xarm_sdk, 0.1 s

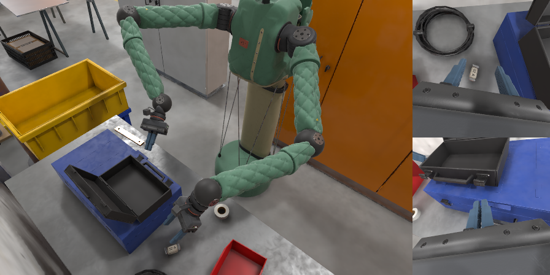R 921 19 162, 79 36 -50, 41 -91 0, 4. L 1111 356 142, 61 -28 -74, -42 -91 -1, 61. Camera 1325 708 1021, -52 -46 -72, -66 75 0
right.set_servo_cartesian([920.5, 18.6, 162.2, 179.9, -60.0, 24.6])
right.set_gripper_position(30)
left.set_servo_cartesian([1110.8, 356.0, 142.5, -179.2, -42.0, -25.4])
left.set_gripper_position(470)

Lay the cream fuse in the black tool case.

right.set_servo_cartesian([920.4, 18.7, 161.6, 179.9, -60.0, 24.6])
right.set_gripper_position(54)
left.set_servo_cartesian([1097.4, 369.5, 100.3, -180.0, -39.4, -28.3])
